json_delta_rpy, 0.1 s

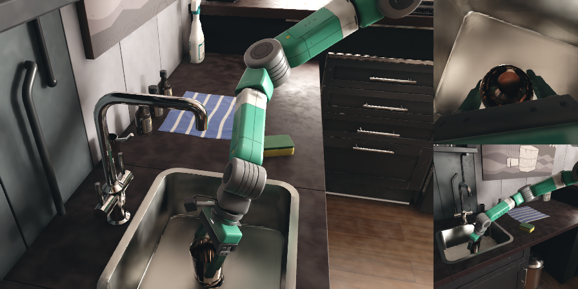R 617 117 785, 42 -7 -91, -15 -99 0, 81. Base. Camera 891 630 1470, -43 -72 -54, -86 52 0

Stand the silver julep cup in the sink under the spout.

{"arm": {"position": {"x": -0.2, "y": 0.4, "z": -2.9}, "grip": 0.64}}
